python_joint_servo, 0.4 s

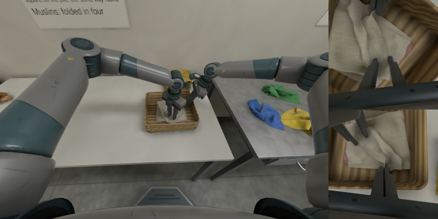R joints 97 38 -114 93 -69 53 -43, 644 -146 44, 0 38 -93, 100 -2 -1, 2. L joints 97 7 -112 95 95 -68 41, 561 -50 24, 0 0 -100, -70 -71 0, 29. Torso joints 653. Base. Head 0 49. Camera 135 -2 575, 66 0 -75, 0 -100 0
right.servo_j([1.694, 0.659, -1.990, 1.630, -1.207, 0.929, -0.747])
right.gripper.move(0.002)
left.servo_j([1.694, 0.119, -1.963, 1.653, 1.662, -1.189, 0.717])
left.gripper.move(0.029)
torso.move(0.653)
base.move(0.000, 0.000, 0.000)
head.move(-0.001, 0.850)

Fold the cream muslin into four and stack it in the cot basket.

right.servo_j([1.693, 0.660, -1.989, 1.630, -1.206, 0.929, -0.748])
right.gripper.move(0.001)
left.servo_j([1.693, 0.116, -1.963, 1.652, 1.662, -1.189, 0.720])
left.gripper.move(0.023)
head.move(-0.001, 0.848)
